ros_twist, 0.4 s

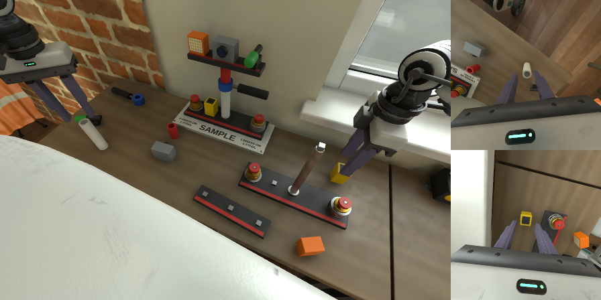R 523 -104 83, 0 1 -100, -99 -13 0, 51. L 298 549 143, 0 -1 -100, -71 70 -1, 45. Base. Head 28 54. Camera 135 34 515, 52 28 -81, 47 -88 0

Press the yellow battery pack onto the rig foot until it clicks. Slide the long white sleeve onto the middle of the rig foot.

right_twist: {linear: {x: 0.002, y: 0.001, z: -0.003}, angular: {x: 0.00, y: 0.00, z: 0.03}}
right_gripper: {position: 0.051}
left_twist: {linear: {x: 0.000, y: 0.004, z: -0.001}, angular: {x: 0.00, y: 0.00, z: 0.00}}
left_gripper: {position: 0.045}
cmd_vel: {linear: {x: 0.000, y: 0.000}, angular: {z: 0.000}}
head: {pan: 0.00, tilt: 0.00}
